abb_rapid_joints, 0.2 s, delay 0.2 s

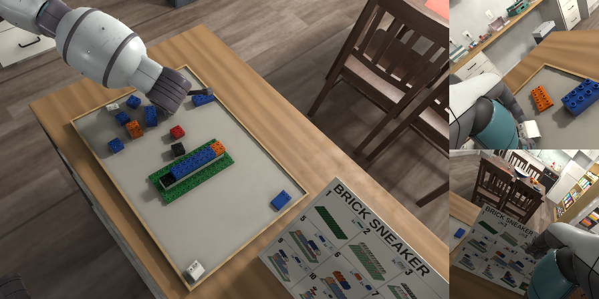R joints 121 67 -38 104 -102 105 -152, 671 -452 365, 0 0 -100, 100 0 0, 119, tips 21 -14 152, 30 130 154, 6 130 155. L joints 143 36 -115 99 74 -102 135, 798 242 30, 2 3 -100, -24 -97 -4, 12, tips 21 -34 153, 23 -80 154, 9 -54 84. Torso joints 286. Base. Camera 505 -319 848, 37 36 -85, 82 -56 12
T_ROB_R: MoveAbsJ [120.9,67.2,-38.2,104.0,-102.1,105.1,-151.9], vmax, fine, tool0;
T_ROB_R: g_MoveTo 119.0;
T_ROB_R: Set_thumb [21.3,-13.6,151.9];
T_ROB_R: Set_index [29.9,129.6,153.6];
T_ROB_R: Set_middle [5.8,130.3,154.5];
T_ROB_L: MoveAbsJ [143.3,36.4,-114.7,98.7,74.2,-102.0,135.1], vmax, fine, tool0;
T_ROB_L: g_MoveTo 12.2;
T_ROB_L: Set_thumb [21.4,-34.1,152.9];
T_ROB_L: Set_index [23.2,-79.6,154.3];
T_ROB_L: Set_middle [8.8,-53.8,83.7];
Set_torso [286.2];
Set_base [0.0,0.0,0.0];

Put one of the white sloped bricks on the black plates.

T_ROB_R: MoveAbsJ [121.1,67.1,-38.2,103.9,-102.1,105.2,-152.0], vmax, fine, tool0;
T_ROB_R: Set_thumb [21.2,-13.5,151.9];
T_ROB_L: MoveAbsJ [145.8,37.7,-114.7,102.9,72.1,-99.3,128.7], vmax, fine, tool0;
T_ROB_L: g_MoveTo 0.0;
T_ROB_L: Set_thumb [24.4,-57.7,145.8];
T_ROB_L: Set_index [26.8,-56.8,146.2];
T_ROB_L: Set_middle [8.8,-54.9,79.4];
Set_torso [285.1];
